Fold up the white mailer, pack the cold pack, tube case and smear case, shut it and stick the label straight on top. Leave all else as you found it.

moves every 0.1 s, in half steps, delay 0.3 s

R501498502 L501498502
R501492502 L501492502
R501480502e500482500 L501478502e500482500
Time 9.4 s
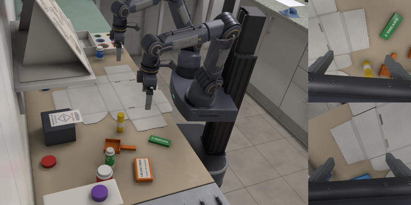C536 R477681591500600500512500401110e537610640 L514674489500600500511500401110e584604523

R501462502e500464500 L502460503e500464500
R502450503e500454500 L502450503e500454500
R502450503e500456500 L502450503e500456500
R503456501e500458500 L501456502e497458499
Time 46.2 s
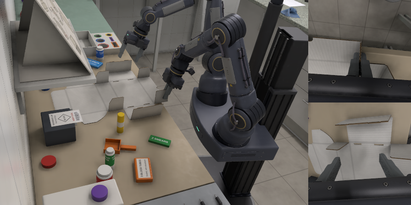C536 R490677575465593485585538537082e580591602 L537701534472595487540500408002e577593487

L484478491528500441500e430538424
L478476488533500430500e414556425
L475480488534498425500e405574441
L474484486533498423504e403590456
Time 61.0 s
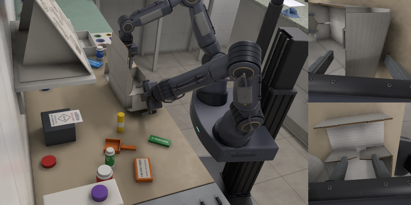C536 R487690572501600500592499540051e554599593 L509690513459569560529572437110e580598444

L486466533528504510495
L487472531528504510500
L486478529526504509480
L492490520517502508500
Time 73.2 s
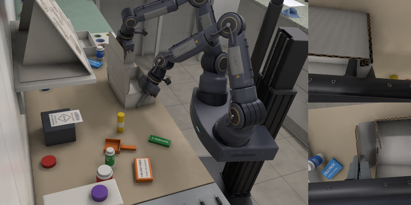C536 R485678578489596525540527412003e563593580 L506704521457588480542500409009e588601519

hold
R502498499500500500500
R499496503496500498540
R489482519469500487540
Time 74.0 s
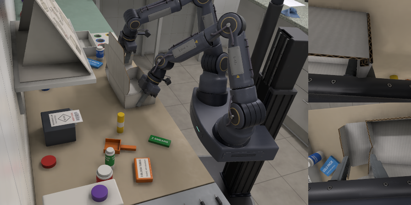C536 R485675578493599515541517410059e561594585 L506704521457588480542500409009e588601519

R456520556421504476500
R474542522428504476500
R492550491441504479500
R502534477465502487500
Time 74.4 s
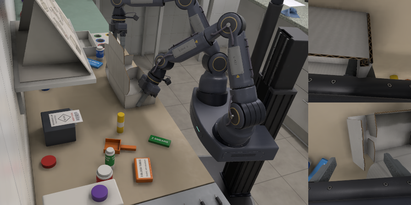C536 R475672591510591460538459417110e542611600 L506704521457588480542500409009e588601519

hold
R502500496
R502500499500500500500
R504506495
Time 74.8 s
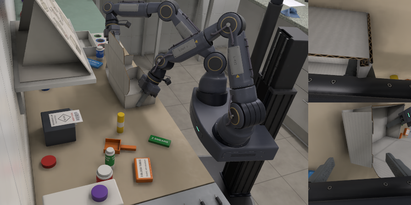C536 R473680591519570431530429436110e535623608 L506704521457588480542500409009e588601519

R511528473
R521550452
R525556445
R524546450
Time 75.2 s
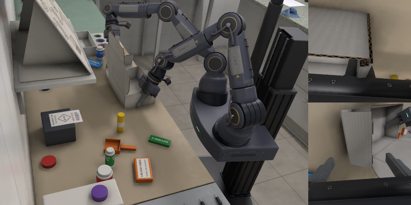C536 R473681590519569430529429437110e535623607 L506704521457588480542500409009e588601519

R519518461500500500500
R517488467496500498500
R513466469489500495500
R515458468484498491500
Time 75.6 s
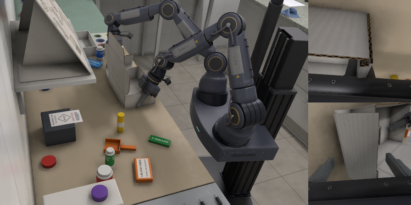C536 R478692580519569430529428437110e537619605 L506704521457588480542500409009e588601519

R517458467481498489500
R517462467474496486495
R516472466473496484500
R513480469477496487480
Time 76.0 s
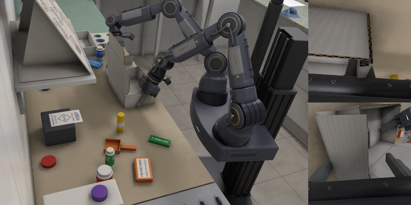C536 R481685574522563425527422443110e538617605 L506704521457588480542500409009e588601519

R512492478484498491500
R506504491493500497466
R502514499501500502500
R501518497509500506487
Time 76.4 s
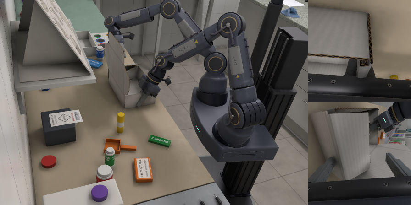C536 R483680568529547417520412457104e536620606 L506704521457588480542500409009e588601519

R503520491523504513500e518466476
R506520487538506521495
R507518486544506526500
R507522486547504527497
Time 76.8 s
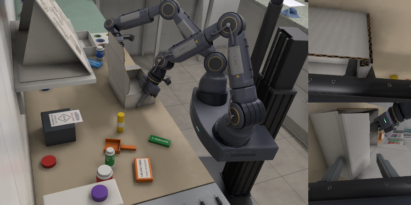C536 R483684568528551419522414453070e537618605 L506704521457588480542500409009e588601519

R507524488545504525500
R507526488544502523493
R505530489548502526500
R505532489553502529484
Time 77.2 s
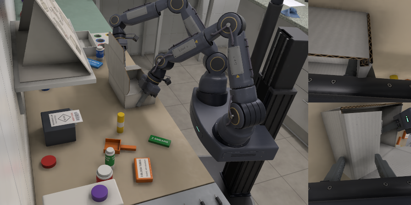C536 R484688567513578439533438429063e547605597 L506704521457588480542500409009e588601519

R502532496549502534500
R502530496538502535490
R499536503522502536490
R499542506509502535490
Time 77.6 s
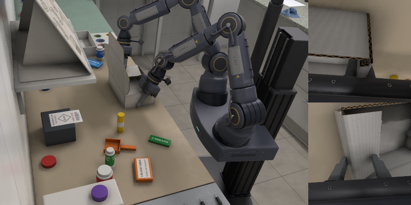C536 R483693567493596471540476412044e557597589 L506704521457588480542500409009e588601519

R497530507498500533485
R497526507492500527490
R499530503489500519494
R501530504493500514490
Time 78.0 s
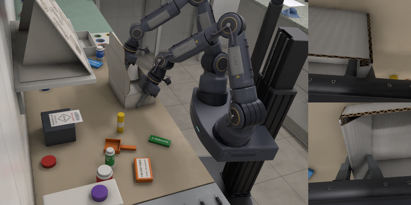C536 R483698569467593485542500409027e562594589 L506704521457588480542500409009e588601519

R499524506496500508500
R499516506499500503490
R499510506
R499508503500498500491
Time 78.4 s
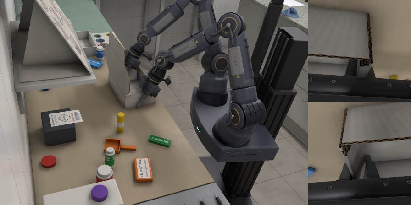C536 R482702570455587479542500409023e562595594 L506704521457588480542500409009e588601519

R501508502500500500491
R501508502
R502514499500498500500
R502522499
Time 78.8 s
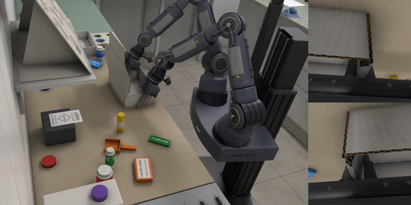C536 R482702571454587479541500409014e562596594 L506704521457588480542500409009e588601519

R502530499500498500495
R503538498
hold
R504534495
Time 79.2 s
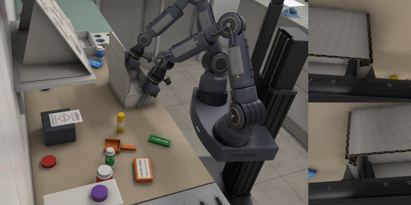C536 R482703571454586480541500409010e561596595 L506704521457588480542500409009e588601519

hold
hold
hold
R501524494498498504505 L498512497496500505503
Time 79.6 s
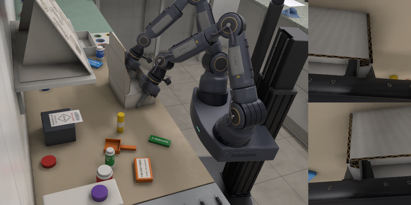C536 R482704571455587480541500409010e560596594 L506704521457588480542500409009e588601519

R501520494498498504509 L498508497496500505512
R501514494 L497504495
R501508494498498504516 L497496495498500504517
R501502494 L499480496500500500500
